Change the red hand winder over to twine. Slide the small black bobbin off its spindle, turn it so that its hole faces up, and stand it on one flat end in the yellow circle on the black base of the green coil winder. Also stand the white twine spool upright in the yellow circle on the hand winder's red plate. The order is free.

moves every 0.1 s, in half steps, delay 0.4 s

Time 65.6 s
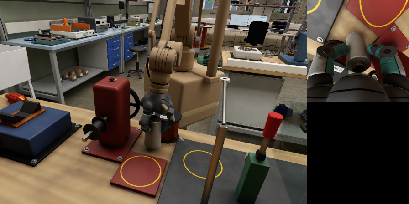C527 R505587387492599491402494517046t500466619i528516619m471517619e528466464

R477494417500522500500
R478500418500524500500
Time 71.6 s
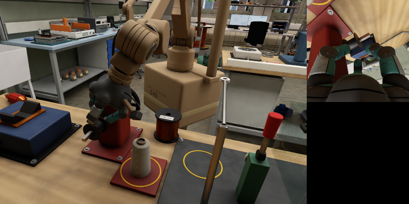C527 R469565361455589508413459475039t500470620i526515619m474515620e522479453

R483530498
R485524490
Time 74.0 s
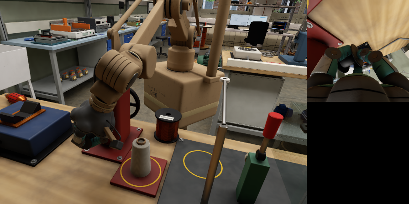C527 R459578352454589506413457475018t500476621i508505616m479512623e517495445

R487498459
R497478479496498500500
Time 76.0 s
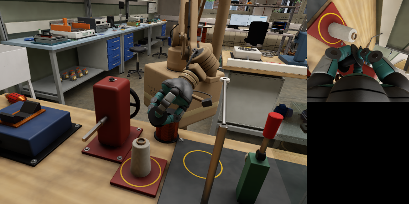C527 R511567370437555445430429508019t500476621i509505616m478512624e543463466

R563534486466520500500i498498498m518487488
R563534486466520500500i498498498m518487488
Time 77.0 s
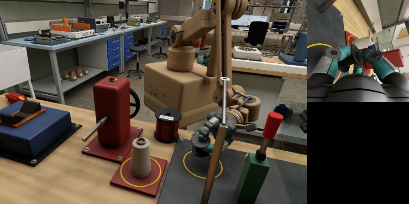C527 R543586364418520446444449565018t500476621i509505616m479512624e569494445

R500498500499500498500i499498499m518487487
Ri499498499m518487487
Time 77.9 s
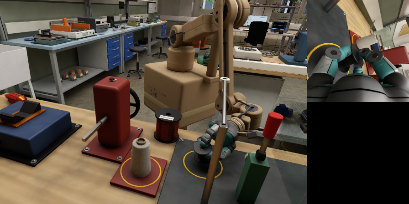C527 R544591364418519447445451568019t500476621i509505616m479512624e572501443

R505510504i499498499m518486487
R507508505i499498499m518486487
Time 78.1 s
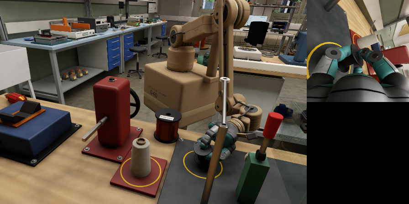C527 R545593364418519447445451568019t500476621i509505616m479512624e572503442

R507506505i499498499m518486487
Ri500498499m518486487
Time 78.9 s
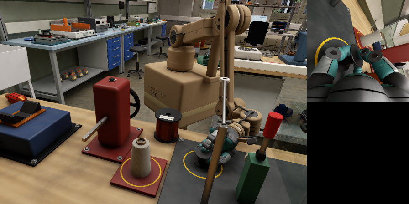C527 R547597366417519447445451568018t500476621i508505616m479512624e574507441

Rt500503498m505496497
R498500501t500499500i501500499m500500499
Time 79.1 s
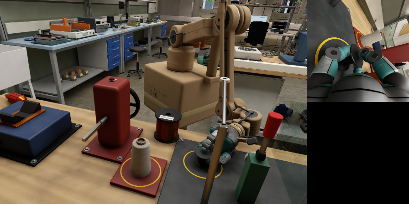C527 R547597366417519447445451568018t500476621i508505616m479512624e574507441

Ri501501499m499501498
Ri502501499m499501498
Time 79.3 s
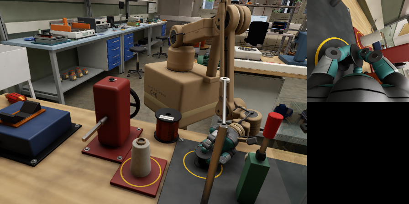C527 R547597366417519447445451568018t500476621i508505616m479512624e574507441

Rt500500499m499501498
R500498500t500497499i504502500m497501498
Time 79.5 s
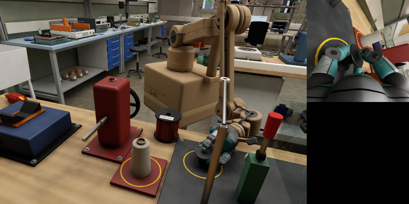C527 R547597366417519447445451568019t500475621i509505616m478513624e574507441

Rt500494499i510506502m495503498
Rt500491499i514508504m493504497
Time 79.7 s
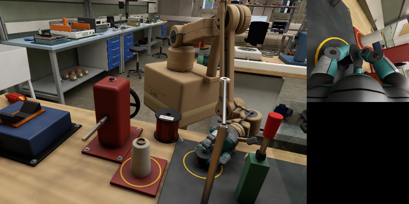C527 R547597366418519447445451568021t500474621i509505615m477513623e574506441

Rt500494499i513508504m496502498
Rt500498500i510506504m499501500
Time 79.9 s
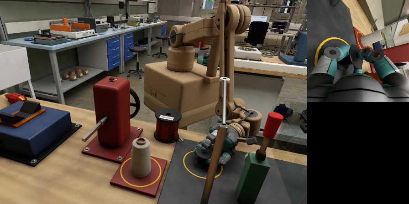C527 R546597366418519447445451568023t500474621i510506615m476514622e574506441

Rt500502500
Ri504502501
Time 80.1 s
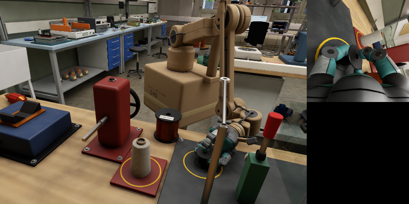C527 R547597366418519447445451568030t500470620i514508615m474515621e574506441

Rm501499500
hold
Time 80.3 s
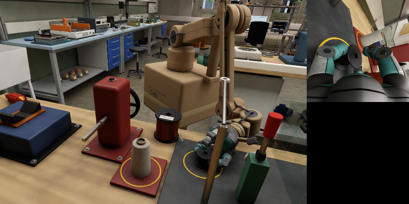C527 R547597366418519447445451568041t500466620i522513618m471516619e574506441

hold
R507498505501500497500t500497500i504502501m498501500
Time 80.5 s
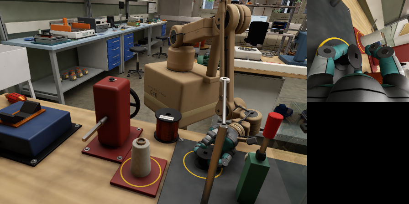C527 R547597366418519447445451568042t500467620i525515619m472516620e574506441

R514498508504500495500t500493500i507504501m494503500
R517496511505500493500t500490500i509505500m492505500
R517492511505500493500t500489500i510506500m490506500
R517482514505500493500t500488500i511506500m489506500
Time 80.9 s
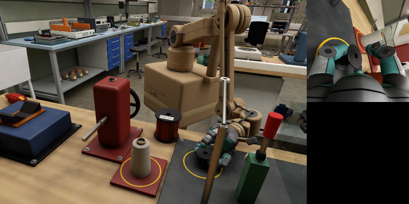C527 R547597366418519447445451568042t500468620i527515619m472516620e574506441

R517470514505500493500t500490500i510506500m490506500
R517454511504500491500i507504500
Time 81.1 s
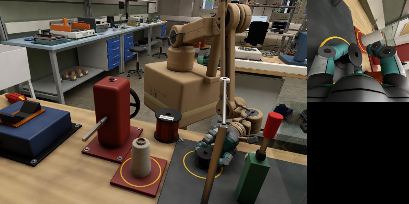C527 R548597366418521447444451567047t500466620i529517620m471517620e574505442

R517438511506500490500
R518430513508500489500
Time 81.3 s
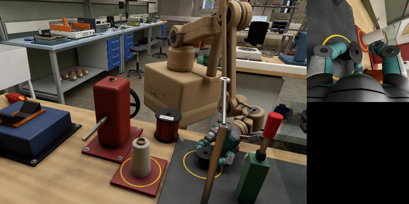C527 R550596368419524447443451566059t500459620i534520620m466520620e575503443

R518430513508500489500
R515442510504500491500
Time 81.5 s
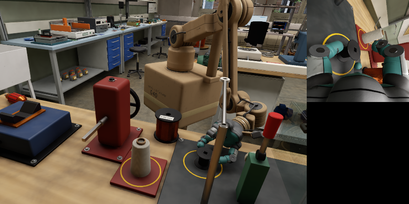C527 R552594369419527448442452565072t500453620i540523620m460523620e575499445

R510458506503500494500
R505476504
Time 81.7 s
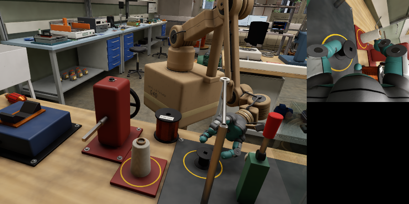C527 R553588370420532448440453564079t500450620i543525620m457525620e575492448

hold
hold
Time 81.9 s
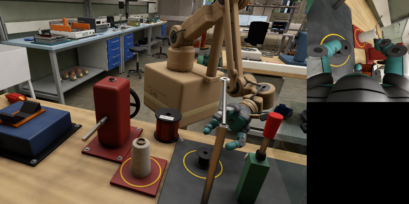C527 R555580371422536450438453563080t500450620i543525620m456525620e574484453

hold
hold
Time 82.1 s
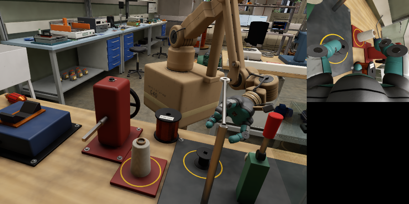C527 R557576372423539450437454562080t500450620i544525620m456525620e573479456

hold
R500500500
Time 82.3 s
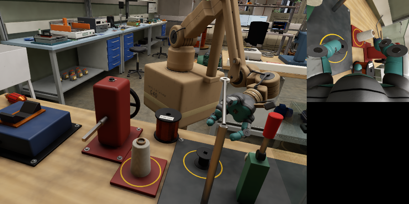C527 R557574372423539450436454562080t500450620i544525620m456525620e573478457

hold
hold
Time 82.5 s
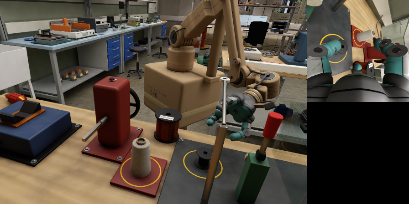C527 R557574372423539450437454562080t500450620i544525620m456525620e573478457

hold
hold
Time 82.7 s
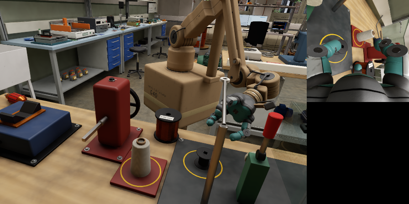C527 R557574372423539450437454562080t500450620i544525620m456525620e573478457

hold
hold
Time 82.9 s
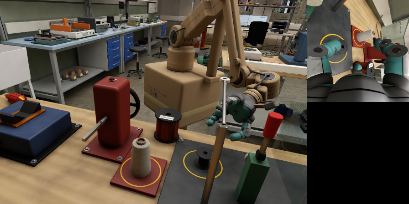C527 R557575372423539450437454562080t500450620i544525620m456525620e573478457

done
